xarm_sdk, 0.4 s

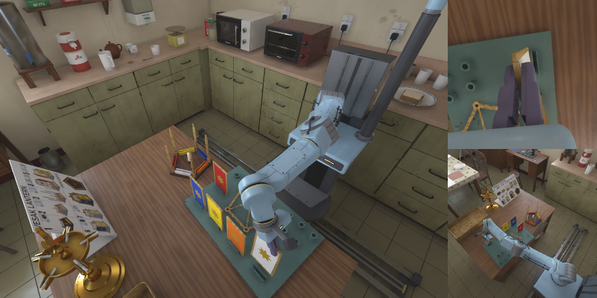R 777 224 215, 9 50 -86, 100 -4 8, 4. Base. Camera 1034 315 843, -48 -54 -69, -72 69 -3
arm.set_servo_cartesian([777.4, 223.5, 215.2, 174.9, -29.8, 90.4])
arm.set_gripper_position(48)
base.move(0.0, 0.0, 0.0)

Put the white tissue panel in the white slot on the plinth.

arm.set_servo_cartesian([722.0, 193.8, 292.7, 177.1, -29.6, 102.9])
arm.set_gripper_position(14)
base.move(0.0, -0.1, 0.0)
